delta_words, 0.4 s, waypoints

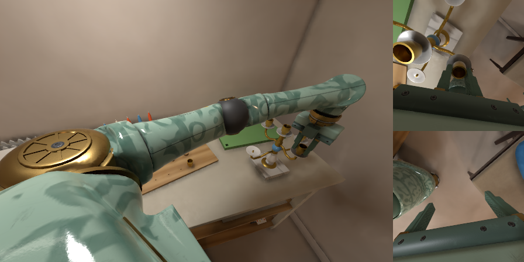R 441 619 -235, 0 100 0, 97 0 -25, 110. L 366 373 337, 0 100 -2, 57 -2 -82, 28. Base. Head 50 41. Camera 1390, 0 66 76, 100 0 0

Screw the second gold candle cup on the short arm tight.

R away 2 cw 1 L left 1 down 3 away 6 tipaway 1 cw 29 close 10 B500500500
